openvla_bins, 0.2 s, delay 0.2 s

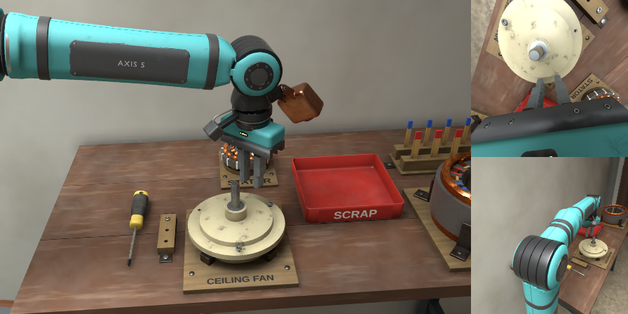R 31 40 908, 1 84 54, -79 -32 53, 21. Camera 639, -3 -84 -53

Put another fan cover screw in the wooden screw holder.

129 136 134 127 131 131 50
